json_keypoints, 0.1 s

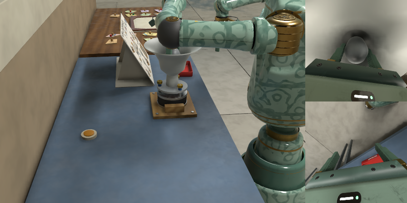R 352 -434 136, 0 0 -100, 0 100 0, 110. L 460 36 228, 0 0 -100, -10 -100 -1, 63. Base. Camera 86 1215 688, 32 -82 -47, -93 -36 -1
{"right": {"points": [352.7, -434.1, 255.9, 352.7, -498.7, 135.7, 352.1, -368.7, 136.1]}, "left": {"points": [459.9, 35.6, 348.2, 456.1, -5.1, 228.0, 464.2, 77.5, 228.5]}, "base": [0.0, 0.0, 0.000]}

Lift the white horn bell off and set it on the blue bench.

{"right": {"points": [353.2, -433.9, 255.9, 353.1, -498.5, 135.7, 352.5, -368.5, 136.1]}, "left": {"points": [461.2, 37.3, 349.7, 475.8, 3.4, 229.8, 445.8, 70.1, 229.7]}}
